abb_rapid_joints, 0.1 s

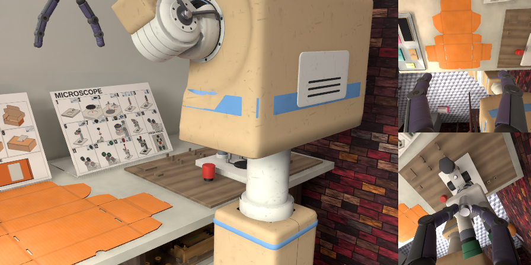R joints 146 40 -121 125 -73 36 -64, 311 -284 327, 0 0 -100, -59 -81 0, 21, tips 0 -18 145, 0 19 146. L joints 159 24 -135 97 -79 57 -127, 351 290 438, 0 0 -100, 0 -100 0, 126, tips 0 75 146, 0 -74 147. Torso joints 531. Base. Camera -500 713 452, 70 -68 -24, -70 -72 1
T_ROB_R: MoveAbsJ [145.7,40.1,-121.5,125.2,-72.8,36.2,-64.4], vmax, fine, tool0;
T_ROB_R: g_MoveTo 20.6;
T_ROB_R: Set_thumb [0.0,-18.2,145.0];
T_ROB_R: Set_index [0.0,19.0,146.1];
T_ROB_L: MoveAbsJ [158.6,24.5,-134.9,97.2,-79.4,56.7,-127.1], vmax, fine, tool0;
T_ROB_L: g_MoveTo 126.1;
T_ROB_L: Set_thumb [0.0,74.6,146.0];
T_ROB_L: Set_index [0.0,-74.1,146.5];
Set_torso [530.6];
Set_base [0.0,0.0,0.0];

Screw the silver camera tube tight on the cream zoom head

T_ROB_R: MoveAbsJ [145.6,40.4,-120.8,125.4,-73.4,36.4,-36.8], vmax, fine, tool0;
T_ROB_R: g_MoveTo 6.0;
T_ROB_R: Set_thumb [0.0,7.6,131.8];
T_ROB_R: Set_index [0.0,-20.5,123.0];
T_ROB_L: MoveAbsJ [158.6,24.5,-134.9,97.3,-79.3,56.6,-127.0], vmax, fine, tool0;
Set_base [0.2,-0.2,0.0];
